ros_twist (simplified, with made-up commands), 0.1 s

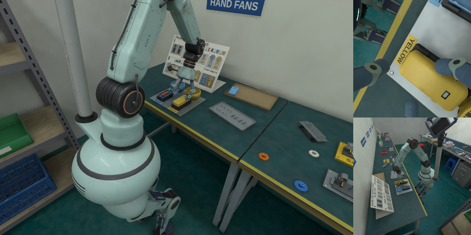R 323 62 82, -42 -1 -91, 91 1 -42, 61, tips 0 -38 147, 33 19 146, -34 19 146. Base. Camera -263 -483 572, 56 54 -63, 70 -72 0

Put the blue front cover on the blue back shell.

twist: {linear: {x: 0.024, y: -0.007, z: 0.050}, angular: {x: -0.11, y: -0.14, z: 0.26}}
gripper: {position: 0.056}
thumb: {thumb_x: 0.000, thumb_y: 0.033, thumb_z: -0.010}
index: {index_x: -0.036, index_y: -0.024, index_z: -0.010}
middle: {middle_x: 0.033, middle_y: -0.022, middle_z: -0.010}
cmd_vel: {linear: {x: 0.000, y: 0.000}, angular: {z: 0.00}}
